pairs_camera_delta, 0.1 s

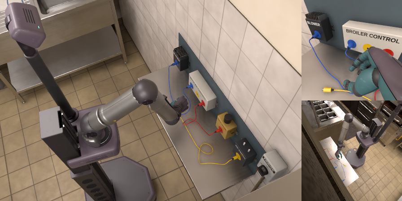R 142 4 1660, -23 -4 97, 82 -54 17, 12, tips 15 28 124, 15 66 125, 6 43 74, -10 40 65, -21 39 60. Base. Camera 1541, -9 -54 -84

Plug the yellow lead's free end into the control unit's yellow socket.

position x=-17 y=-4 z=+53 rotation rx=-0.9 ry=-9.3 rz=-8.8 grip=-1 thumb thumb_x=+0 thumb_y=-1 thumb_z=+0 index index_x=+0 index_y=+0 index_z=+0 middle middle_x=+0 middle_y=+0 middle_z=+0 ring ring_x=+0 ring_y=+0 ring_z=+0 little little_x=+0 little_y=+0 little_z=+0 | base forward=+0 left=+0 turn_left=+0.0
